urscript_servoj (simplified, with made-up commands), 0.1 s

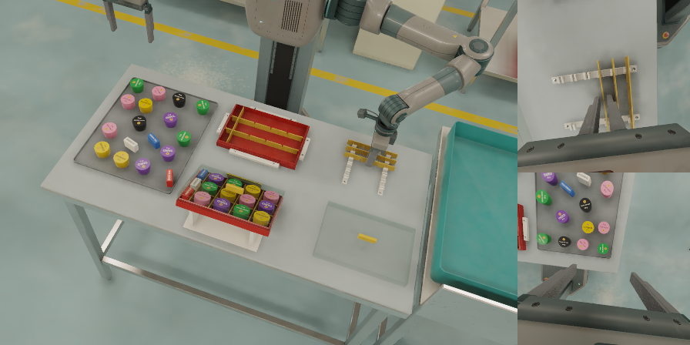R joints -7 118 16 124 -63 81 -143, 415 -436 234, 0 0 -100, 0 -100 0, 128. L joints 104 79 -115 121 -93 80 -48, 451 462 23, 0 0 -100, -100 -2 0, 17. Torso joints 635. Base. Camera 1521 318 1277, -57 -13 -81, -33 94 8
right: servoj([-0.1274, 2.0510, 0.2782, 2.1557, -1.0992, 1.4157, -2.4958])
right: rq_move(0)
left: servoj([1.8210, 1.3871, -1.9986, 2.1114, -1.6299, 1.3911, -0.8290])
left: rq_move(221)
set_torso([0.635])
set_base([0.000, 0.000, 0.0000])

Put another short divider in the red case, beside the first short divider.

left: servoj([1.8211, 1.3874, -1.9983, 2.1124, -1.6292, 1.3922, -0.8286])
left: rq_move(255)
set_base([0.000, 0.000, -0.0005])
